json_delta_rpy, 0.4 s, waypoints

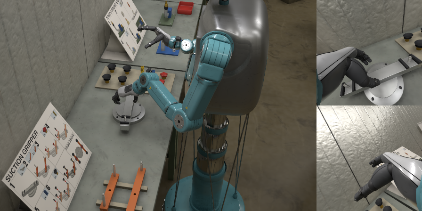R 402 -315 1100, 88 46 -9, 46 -81 38, 96, tips 15 -12 123, 21 106 124, 4 106 125. L 420 -2 936, 7 -35 -93, -98 -19 0, 62, tips 15 -10 124, 24 -86 125, 6 -87 125. Base. Camera 20 1511 2167, 13 -77 -63, -99 -17 1

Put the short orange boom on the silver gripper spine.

{"right": {"position": {"x": 0.2, "y": 0.2, "z": 0.0}}, "left": {"position": {"x": 15.7, "y": 141.0, "z": 65.0}, "rotation": {"roll": 6.1, "pitch": 1.2, "yaw": 18.3}, "grip": 0.63, "thumb": {"thumb_x": 0.2, "thumb_y": 1.3, "thumb_z": 0.1}, "index": {"index_x": 0.0, "index_y": 0.4, "index_z": 0.1}, "middle": {"middle_x": 0.3, "middle_y": 1.8, "middle_z": 0.3}}}
